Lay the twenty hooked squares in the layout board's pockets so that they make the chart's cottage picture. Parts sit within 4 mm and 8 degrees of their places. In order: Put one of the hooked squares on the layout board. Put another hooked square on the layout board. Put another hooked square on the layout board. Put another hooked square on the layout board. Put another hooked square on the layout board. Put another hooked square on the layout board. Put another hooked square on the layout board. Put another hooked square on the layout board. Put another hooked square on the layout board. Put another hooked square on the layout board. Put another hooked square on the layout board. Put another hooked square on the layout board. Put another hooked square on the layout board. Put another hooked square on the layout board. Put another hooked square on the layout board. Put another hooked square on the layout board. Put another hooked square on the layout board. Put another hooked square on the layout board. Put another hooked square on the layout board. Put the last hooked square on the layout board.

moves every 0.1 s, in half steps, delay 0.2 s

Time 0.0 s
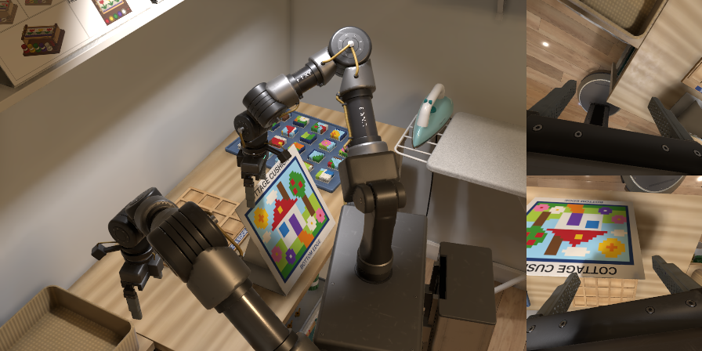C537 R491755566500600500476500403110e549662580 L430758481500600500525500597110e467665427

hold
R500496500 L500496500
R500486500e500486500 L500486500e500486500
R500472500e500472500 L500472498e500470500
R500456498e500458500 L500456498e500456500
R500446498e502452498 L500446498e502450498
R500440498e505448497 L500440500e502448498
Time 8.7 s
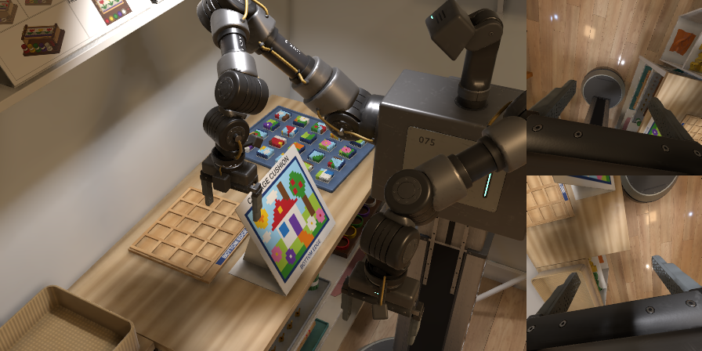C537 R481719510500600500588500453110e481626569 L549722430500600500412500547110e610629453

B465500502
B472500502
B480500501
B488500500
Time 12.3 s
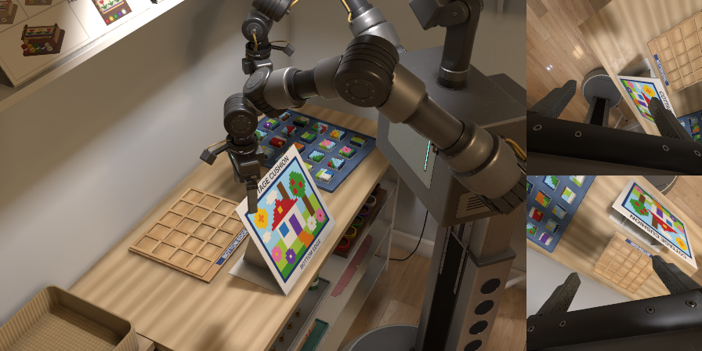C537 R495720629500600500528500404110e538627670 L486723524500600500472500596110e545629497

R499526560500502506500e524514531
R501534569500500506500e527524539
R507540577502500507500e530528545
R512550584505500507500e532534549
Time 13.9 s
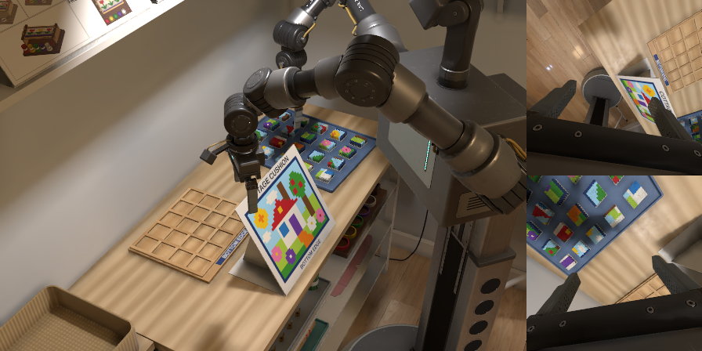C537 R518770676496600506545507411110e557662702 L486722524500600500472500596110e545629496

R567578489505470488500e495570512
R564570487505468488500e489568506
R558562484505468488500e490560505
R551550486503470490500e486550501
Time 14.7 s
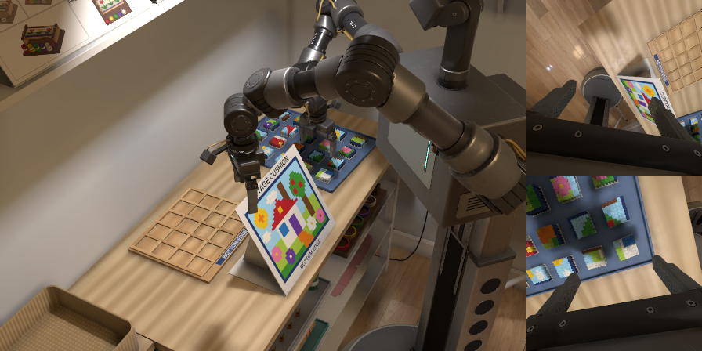C537 R542798673507599513577503437110e555687706 L486723524500600500472500596110e545629497

R516512493503488497500
R508506497501494498500
R504504498
hold
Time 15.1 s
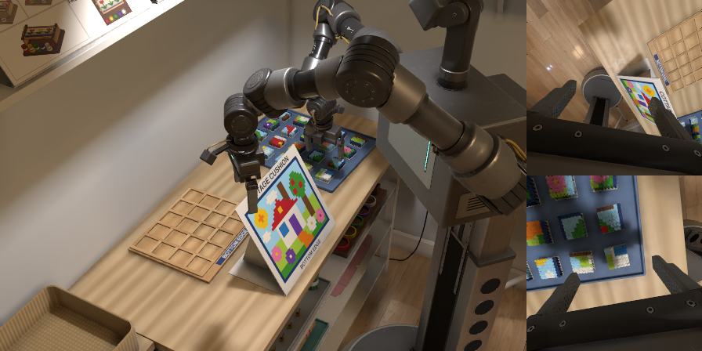C537 R547802671509598515585500447110e553692705 L486723524500600500472500596110e545630497

hold
hold
R500512500500498500460
R500528500500498500460
R501548498500500500460
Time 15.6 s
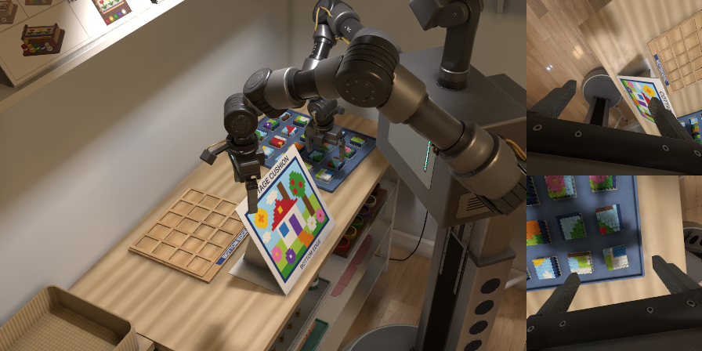C537 R547803671509598515585500448110e553692705 L486723524500600500472500596110e545629497

R501558498500500500463
R501554498
R500542500
R500522500
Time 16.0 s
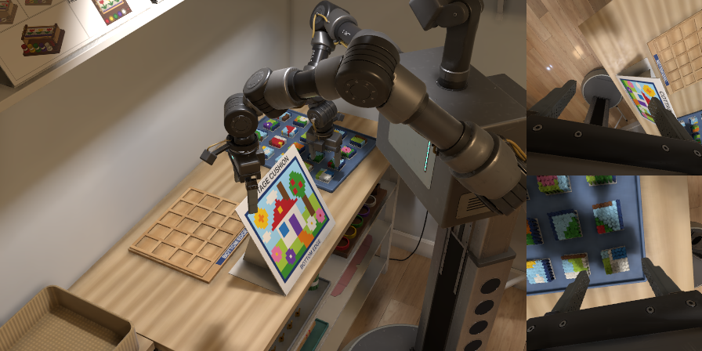C537 R547811671509598515586500448073e550698704 L486723524500600500472500596110e545629497

hold
hold
hold
hold
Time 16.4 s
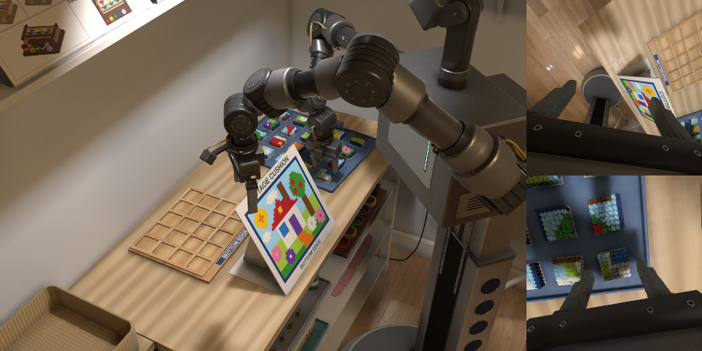C537 R547817671509598515586500449065e548702703 L486723524500600500472500596110e545629497

R500514500500502500500
R498528499500504500500
R500534500
R500530500
R500520500
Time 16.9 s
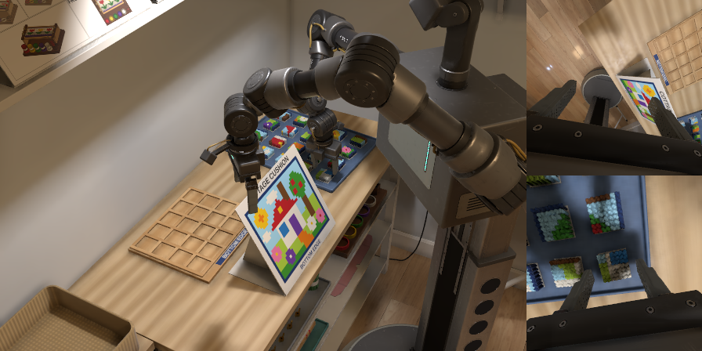C537 R547819671509598515585500448065e548703703 L486723524500600500472500596110e545630497

R500514500500500500460
R500506500500500500460
R500502500500500500460
R498500499500500500460
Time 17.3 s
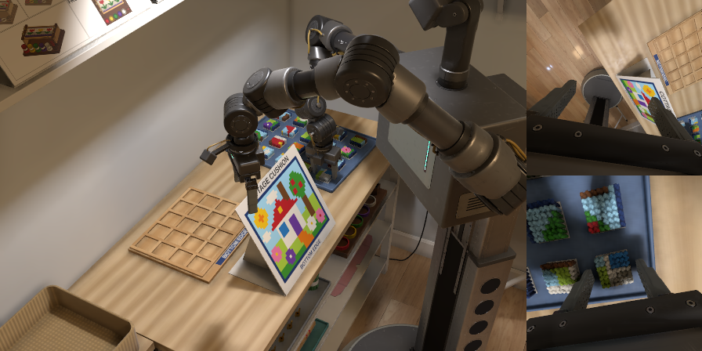C537 R547824671509598515585500447061e547707702 L486723524500600500472500596110e545629497

R500498500500500500490
R500492500500500500490
R500484500500500500490
R500470500
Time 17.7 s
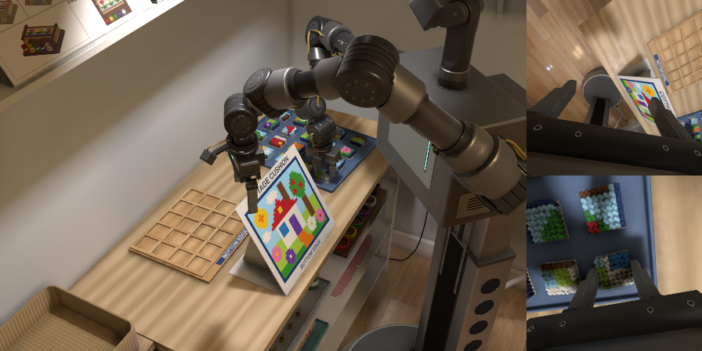C537 R547824671510598515585500447049e547707702 L486723524500600500472500596110e545629497

R498458499
R479460500500496500500
R456470499500492500500
R427482496497486500500
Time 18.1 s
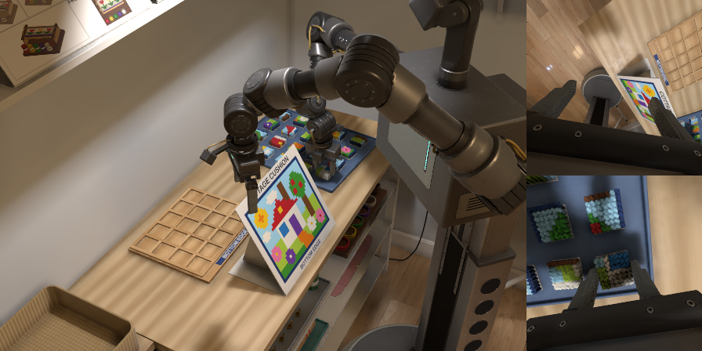C537 R547819671509598515585500447049e548703703 L486723524500600500472500596110e545630497

R407486489497480500500
R388488480497472500500e459520480
R376488470497466500500
R367488462497464500500
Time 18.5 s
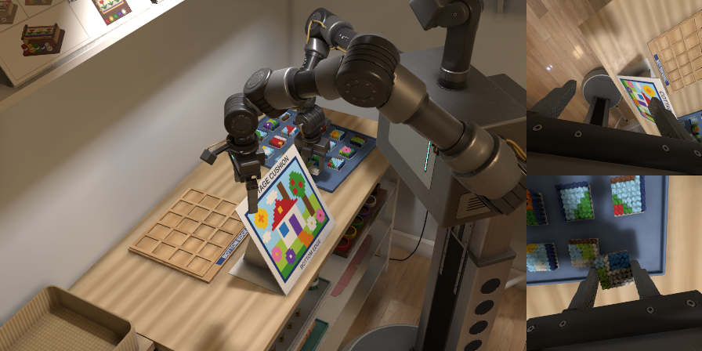C537 R535814670508599514589499455049e546702702 L486723524500600500472500596110e545629497

R369492453497462500500
R370494449499460502500
R374494444499458502500
R376494438497458503500
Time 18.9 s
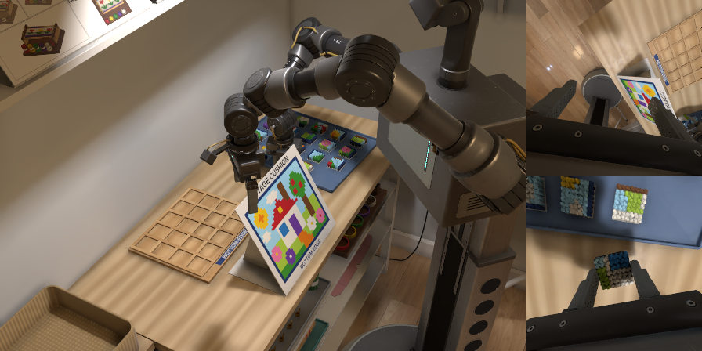C537 R510812663505599513597498477049e535709696 L486723524500600500472500596110e545629497

R379496433497456503500
R384498427500454503500
R386498421500452503500e423518415
R391498415500452503500e425508412
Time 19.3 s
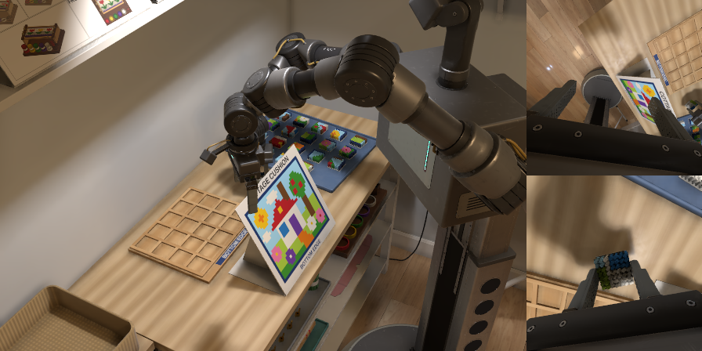C537 R486811652501599512600499505049e521715684 L486723524500600500472500596110e545629497

R393498410500452503500e430508406
R401500404502450504500e436510400
R407502399502450504500
R415504390502448504500
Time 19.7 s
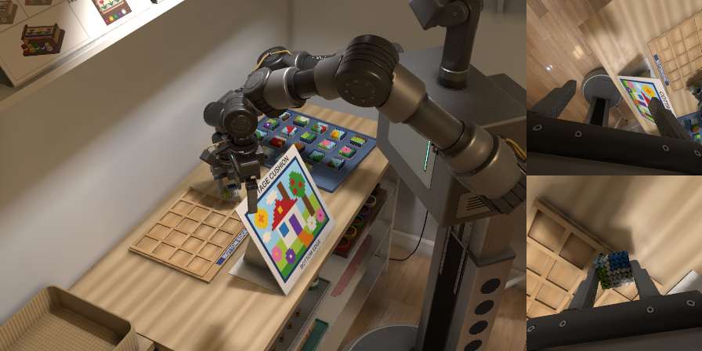C537 R464811636496599511593500537049e506718667 L486723524500600500472500596110e545629497

R423504387502450504500
R434506383503450505500
R446508388503454505500
R464512401505460504500
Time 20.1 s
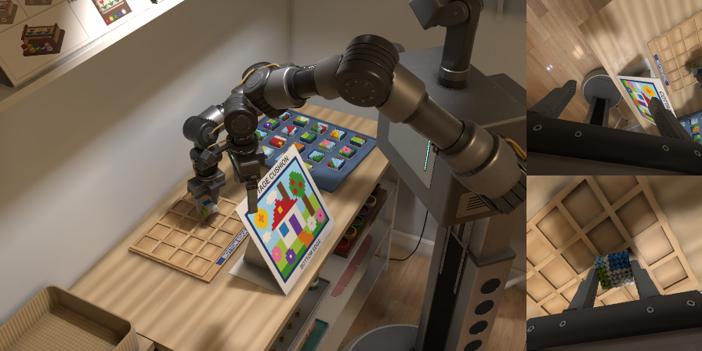C537 R447812615491599509575501566049e495719645 L486723524500600500472500596110e545629497

R477512417503468503500
R492514438503478503500
R500512457502486501500
R504510480
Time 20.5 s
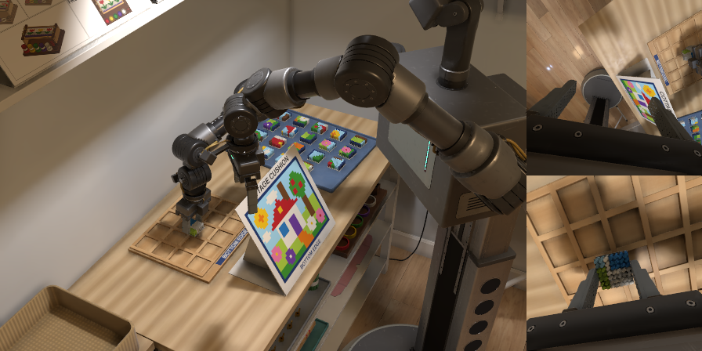C537 R439813596486599509554500584049e491720625 L486723524500600500472500596110e545629497

hold
R501502498499500502500
hold
hold
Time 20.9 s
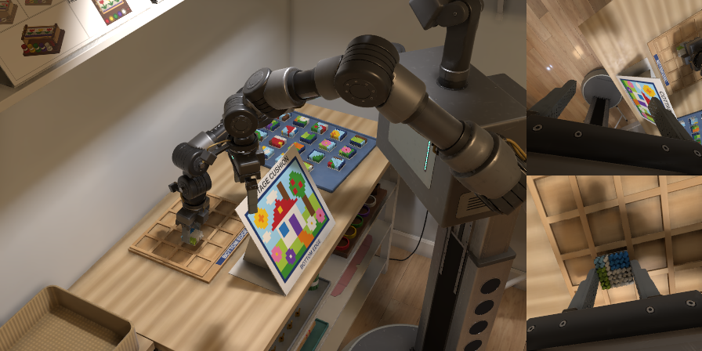C537 R439815590485599509549500587049e491721621 L486723524500600500472500596110e545629497

hold
R499514502
R499528502
R500532503
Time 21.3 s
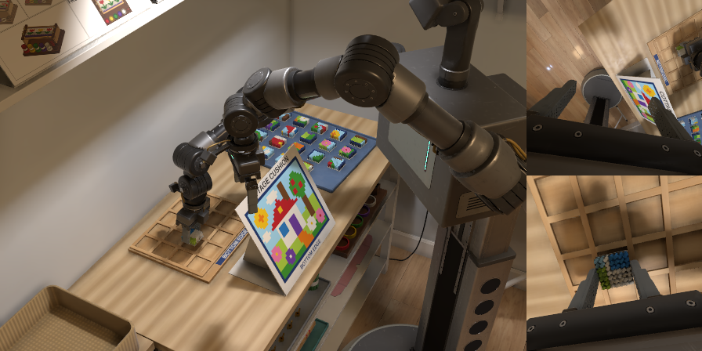C537 R439815590485598508549500587049e491721621 L486723524500600500472500596110e545629497

R500524500
R500516500
R500512500501500498510
R500506500500500500504
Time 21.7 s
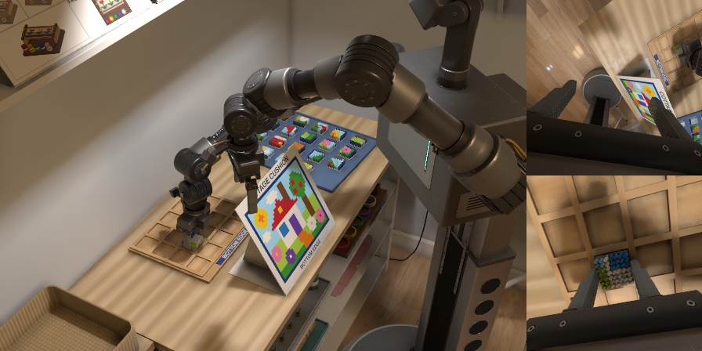C537 R439821590485599508549500587049e492724619 L486723524500600500472500596110e545629497

hold
hold
hold
R500492500
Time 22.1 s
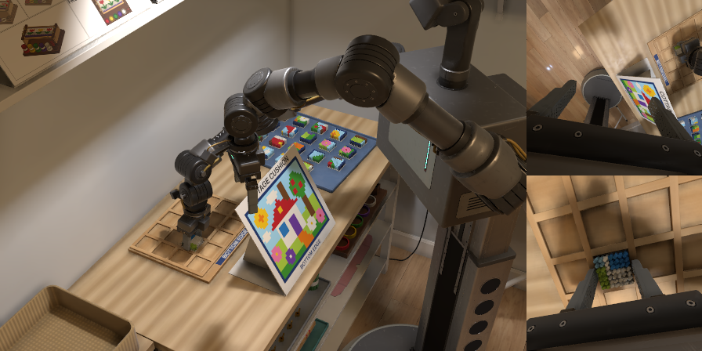C537 R439822590485599508549500587053e492725618 L486723524500600500472500596110e545629497

R500482500
R500466500
R503458503
R514460517501502498500
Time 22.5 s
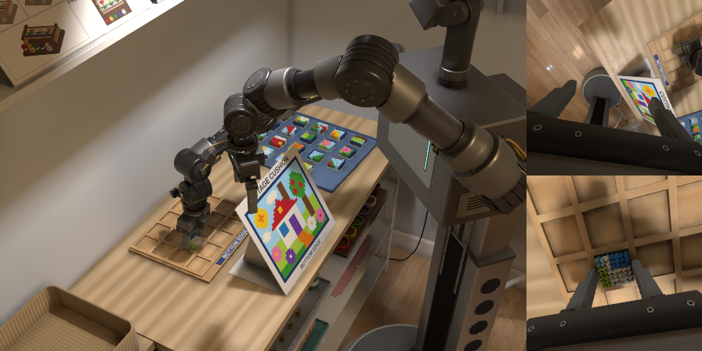C537 R439820590485599508548500587053e492724618 L486723524500600500472500596110e545629497

R527470533500502497512
R544482556
R558488574497502497500
R573490589497504495500e529488623
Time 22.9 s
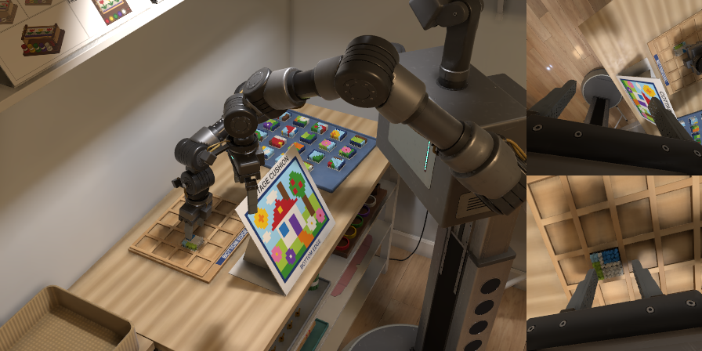C537 R442813594485599508549500587058e491721626 L486723524500600500472500596110e545629497

R583492597497506495500
R591494602497506495500
R594496602497504495500
R594496602497504495500
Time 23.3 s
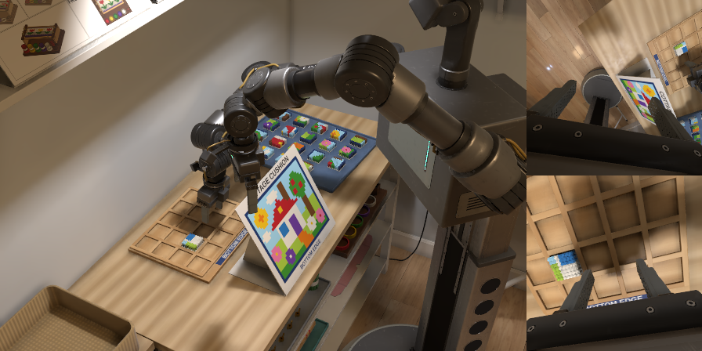C537 R456811611488599507552500586065e496719648 L486723524500600500472500596110e545629497

R596500601495504493500
R594500599495506493500
R597502599
R598502598497504495500
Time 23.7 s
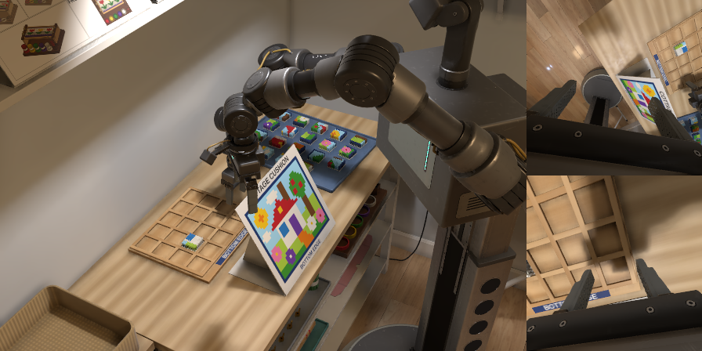C537 R474811631491599505554501584065e509716671 L486723524500600500472500596110e545629496

R598502595497504495500
R599502596497506495500
R599504593497504495500
R601506592497504495500
